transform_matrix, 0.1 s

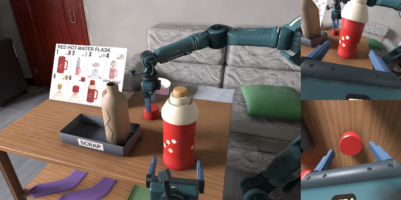R 610 -318 69, -1 0 -100, -25 -97 1, 97. L 553 126 129, -18 -98 -6, -98 18 0, 110. Base. Camera 620 603 596, -1 -88 -48, -100 3 -4
right matrix: 0.968 -0.251 -0.011 0.610 -0.252 -0.968 -0.003 -0.318 -0.010 0.006 -1.000 0.069; gripper: 0.097
left matrix: -0.015 -0.983 -0.183 0.553 -0.053 0.183 -0.982 0.126 0.998 -0.005 -0.055 0.129; gripper: 0.110
base: 0.000 0.000 0.000

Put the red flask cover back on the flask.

right matrix: 0.968 -0.252 -0.010 0.611 -0.252 -0.968 -0.004 -0.318 -0.008 0.006 -1.000 0.037
left matrix: -0.015 -0.983 -0.182 0.553 -0.053 0.183 -0.982 0.126 0.998 -0.005 -0.055 0.129
